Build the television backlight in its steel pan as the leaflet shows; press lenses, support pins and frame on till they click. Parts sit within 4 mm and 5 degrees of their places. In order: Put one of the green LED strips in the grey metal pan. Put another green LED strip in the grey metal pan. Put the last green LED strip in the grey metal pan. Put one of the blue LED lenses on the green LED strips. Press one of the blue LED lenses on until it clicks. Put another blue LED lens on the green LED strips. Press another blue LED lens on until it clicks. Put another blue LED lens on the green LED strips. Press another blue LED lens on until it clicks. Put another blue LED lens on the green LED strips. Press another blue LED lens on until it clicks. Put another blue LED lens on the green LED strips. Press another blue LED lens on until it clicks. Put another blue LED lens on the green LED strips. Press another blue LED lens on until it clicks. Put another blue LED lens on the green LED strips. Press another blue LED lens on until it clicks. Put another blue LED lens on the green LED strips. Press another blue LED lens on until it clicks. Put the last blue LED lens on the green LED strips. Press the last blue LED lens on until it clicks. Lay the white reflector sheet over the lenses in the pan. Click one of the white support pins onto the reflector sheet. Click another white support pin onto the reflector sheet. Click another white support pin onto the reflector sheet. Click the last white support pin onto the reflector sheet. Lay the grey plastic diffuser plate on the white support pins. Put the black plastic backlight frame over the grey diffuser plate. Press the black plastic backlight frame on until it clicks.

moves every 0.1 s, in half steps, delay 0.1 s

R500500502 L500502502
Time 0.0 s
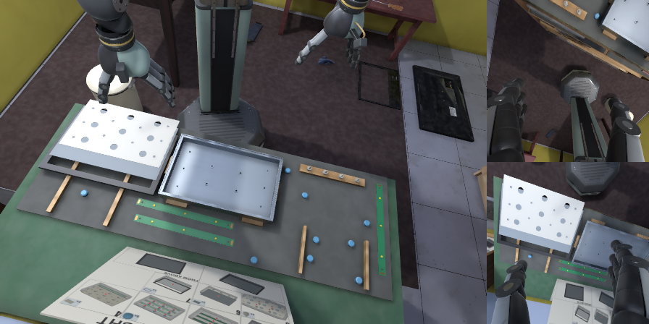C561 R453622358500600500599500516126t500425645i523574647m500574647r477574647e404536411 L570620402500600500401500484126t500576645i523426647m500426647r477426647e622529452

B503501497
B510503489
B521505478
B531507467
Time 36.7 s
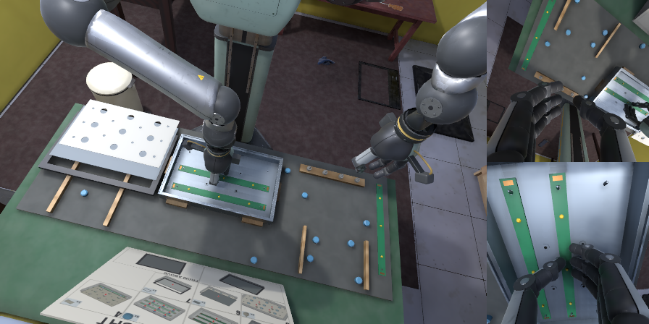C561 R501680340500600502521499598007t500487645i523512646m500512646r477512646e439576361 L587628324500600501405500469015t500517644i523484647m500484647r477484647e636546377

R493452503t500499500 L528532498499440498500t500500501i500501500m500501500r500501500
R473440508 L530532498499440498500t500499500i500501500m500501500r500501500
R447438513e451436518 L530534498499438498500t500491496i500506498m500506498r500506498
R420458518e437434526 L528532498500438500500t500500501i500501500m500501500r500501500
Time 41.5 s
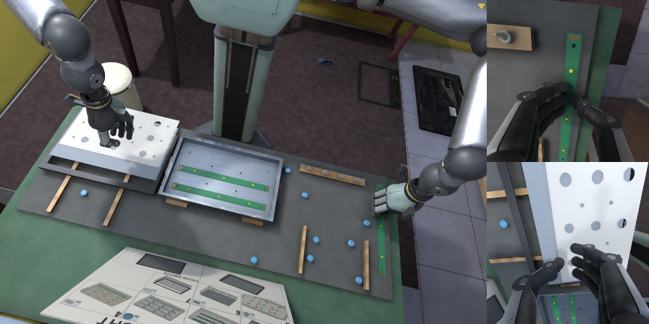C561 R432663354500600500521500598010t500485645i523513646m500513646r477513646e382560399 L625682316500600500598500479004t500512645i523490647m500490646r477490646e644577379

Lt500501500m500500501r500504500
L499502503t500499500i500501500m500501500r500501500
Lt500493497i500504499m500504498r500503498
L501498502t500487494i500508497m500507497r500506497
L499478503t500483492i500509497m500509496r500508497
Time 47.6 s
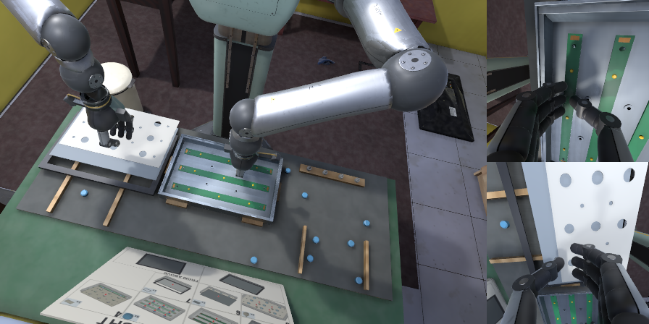C561 R432663354500600500521500598010t500485645i523513646m500513646r477513646e382561400 L519679350507596525479526406005t500512644i523489646m500489647r477489646e578573336

Lt500504501
hold
Lt500503501
hold
L501496502
L501488502t500503501
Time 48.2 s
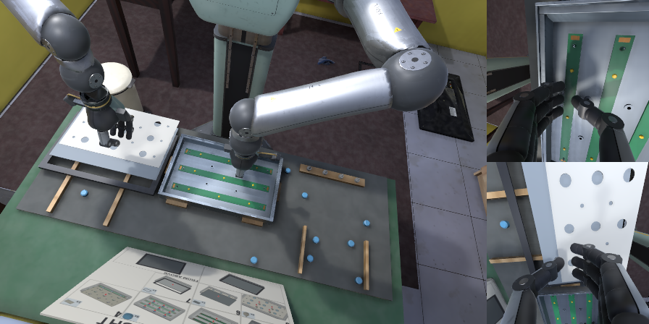C561 R432663355500600500521500598010t500485645i523513646m500513646r477513646e382561400 L519679350507596525479526406010t500515644i523487646m500487647r477487646e578573336

L501470502t500501501
L503456501t500499500
L503452501t500498500
L502458504
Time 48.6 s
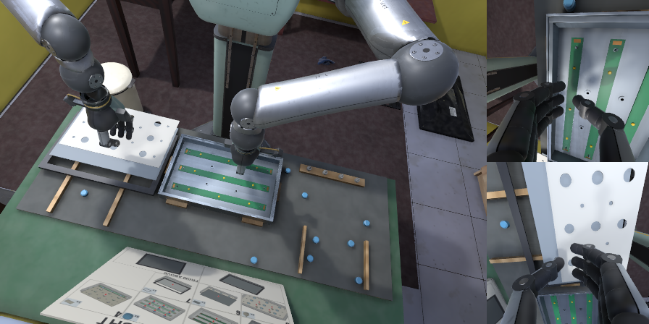C561 R432663354500600500521500598010t500485645i523513646m500513646r477513646e382561400 L519672350507597525479526406012t500516645i523487646m500487647r477487646e580570337

L501476502
hold
hold
hold
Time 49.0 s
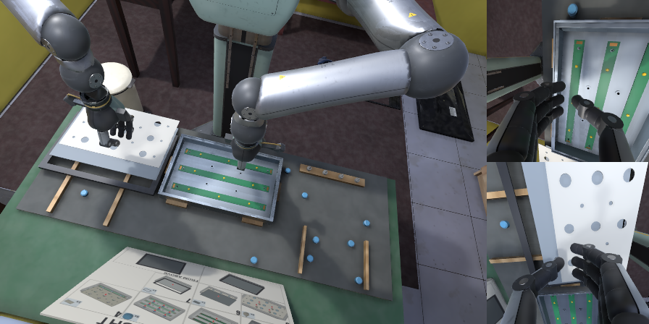C561 R432663354500600500521500598010t500485645i523513646m500513646r477513646e382561400 L519667350507597525479526406010t500515645i523487646m500487647r477487646e581566337

hold
Lt500509503i500488504m500491503r500488504
Lt500528506i500460505m500472505r500460505
Lt500546504i500433496m500452503r500433496
Lt500552498i500431484m500449497r500431484
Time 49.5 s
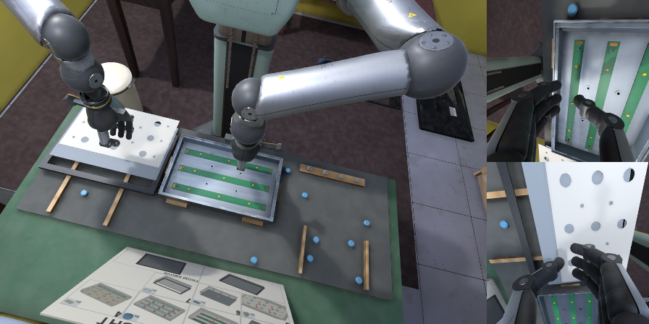C561 R432663355500600500521500598010t500485645i523513646m500513646r477513646e382561400 L519667350507596525479526406027t500523648i523474651m500477650r477474651e581566337

Lt500539494i500454483m500464494r500454483
Lt500524494r500478488
Lt500511496i500487491r500487491
Li500491493r500490492
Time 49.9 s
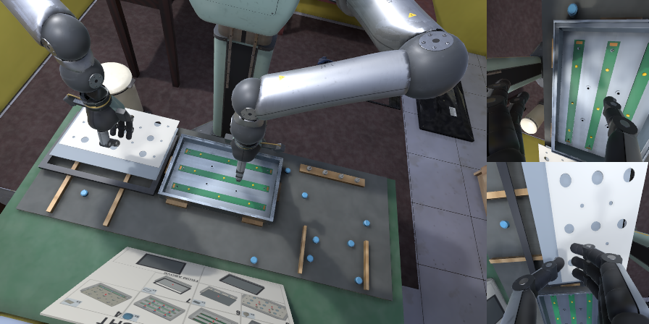C561 R432663354500600500521500598010t500485645i523513646m500513646r477513646e382561400 L519667350507596525479526406126t500573646i523407636m500428647r477406636e581566337

L506502499t500500499i500492494m500501500
L529502482498500501500t500496499m500505500e522490505
L556504464495500502500t500492499m500509500e543484512
L576506450492500501500t500490500m500510500e564488515
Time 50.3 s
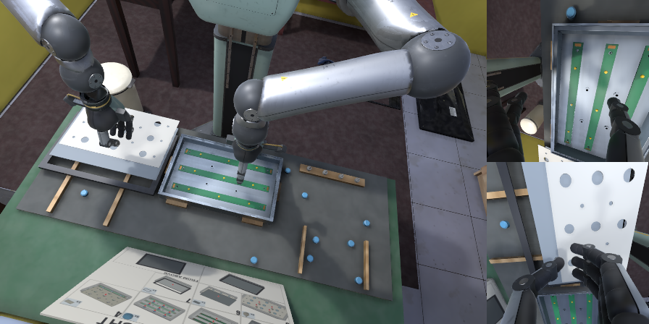C561 R432663354500600500521500598010t500485645i523513646m500513646r477513646e382561400 L522667348507597525479526406126t500573646i523397629m500429647r477398630e583565338

L588506443492500501500t500490500m500510500e570496519
L592508441492500501500t500491500m500510500e567494522
L592508441492500501500m500511500
L589506440490500502500t500494499m500511499
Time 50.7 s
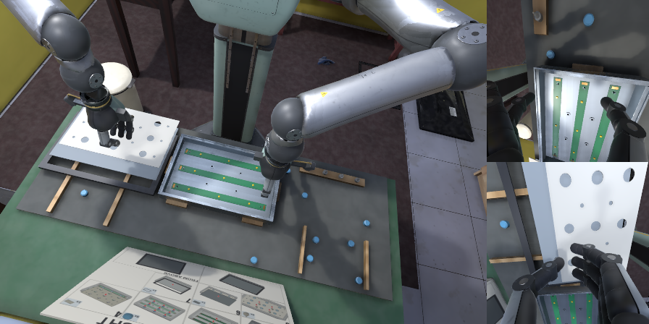C561 R432663354500600500521500598010t500485645i523513646m500513646r477513646e382561400 L539668336505598519479520404102t500562646i523397629m500441647r477398629e598564342

L589506440490500502500t500494499m500511499
L590506442492500501500t500493500m500511496
L591506439491500500500t500492500m500511492
L587506441491500500500t500491500m500511488e534496522
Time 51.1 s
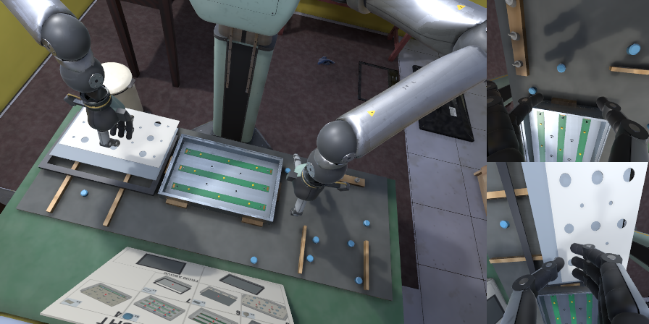C561 R432663355500600500521500598010t500485645i523513646m500513646r477513646e382561400 L559670322503599513479514403082t500555645i523397629m500455645r477398629e611564348

L587506441492498501500t500491498m500510488
L587506441490498502500t500491494m500510492e533518520
L589506440489500500500t500491491m500510496e530524517
L588508443491500500500t500491489m500509499e518514511
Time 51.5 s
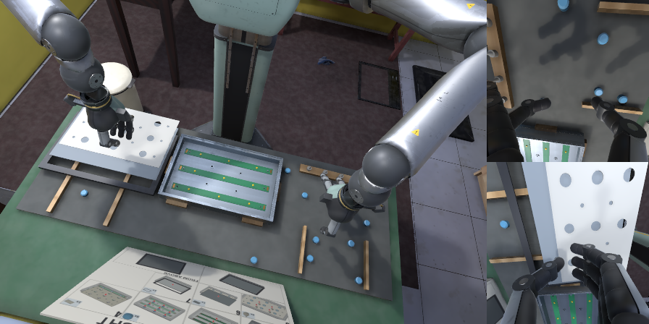C561 R432663354500600499521501598010t500485645i523513646m500513646r477513646e382561400 L578671307501600507479507402058t500545644i523397629m500469632r477398629e620566353

L584508442492500501500t500491488e512512508
L566508457492500501500t500490492e509518505
L543510474t500492496e505518502
L521506488t500493499e499508498
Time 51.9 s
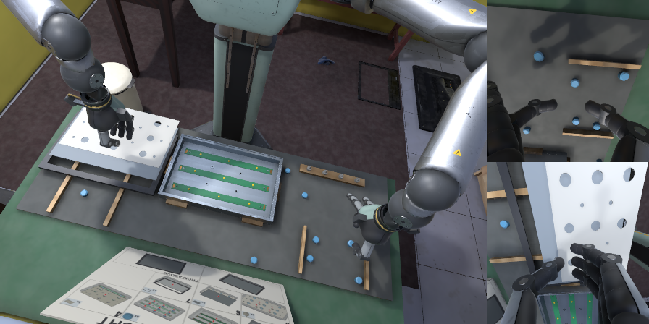C561 R432663354500600500521500598010t500485645i523513646m500513646r477513646e382561400 L595672295500600501479501402037t500533630i523397629m500478631r477398629e624569356

L505502498t500494500
hold
Lt500497500
hold
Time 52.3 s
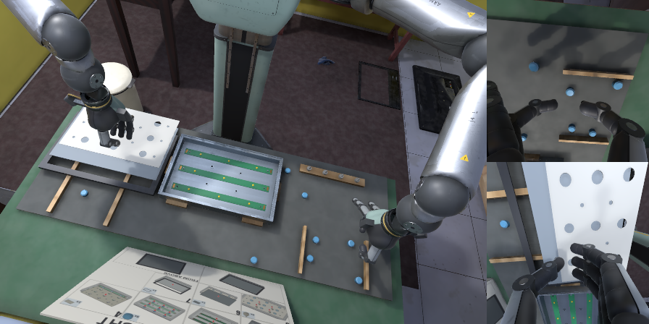C561 R432663354500600500521500598010t500485645i523513646m500513646r477513646e382561400 L598673293500600501479501402029t500525629i523397629m500478631r477398629e624570355

hold
L497500503
hold
hold
hold
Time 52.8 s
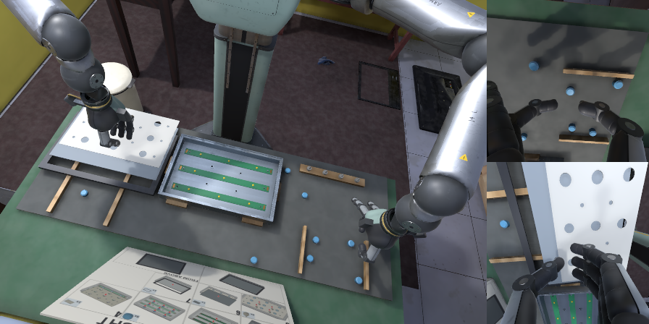C561 R432663354500600500521500598010t500485645i523513646m500513646r477513646e382561400 L598673293500600500479500402028t500524629i523397629m500478631r477398629e624570356

L496524500
L491546500
L494554501
L497548499
